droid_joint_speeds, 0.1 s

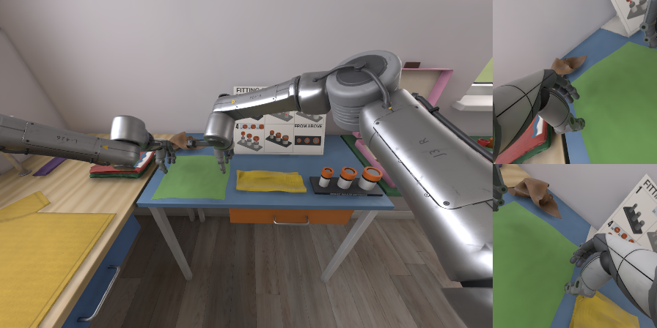R joints 107 22 -103 70 -101 57 -101, 698 92 811, 0 -1 -100, 100 0 0, 44, tips 14 21 134, 26 80 136, 7 81 136, -11 43 72. L joints 102 71 -123 112 50 -37 87, 696 308 811, 0 -1 -100, -100 1 0, 44, tips 14 -21 134, 25 -81 135, 7 -81 135, -11 -44 71. Torso joints 544. Base. Head 0 38. Camera 142 4 1255, 78 0 -62, 0 -100 0

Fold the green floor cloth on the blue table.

[-0.12, -0.11, -0.05, -0.09, -0.11, -0.07, 0.07, 0.58, 0.000, 0.000, 0.000, 0.000, 0.000, 0.000, 0.000, 0.000, 0.000, 0.000, 0.000, 0.000, -0.25, -0.05, 0.07, -0.10, -0.23, 0.06, 0.12, 0.58, 0.000, 0.000, 0.000, 0.000, 0.000, 0.000, 0.000, 0.000, 0.000, 0.000, 0.000, 0.000, 0.000, 0.000, 0.000, 0.00, 0.00, 0.00]
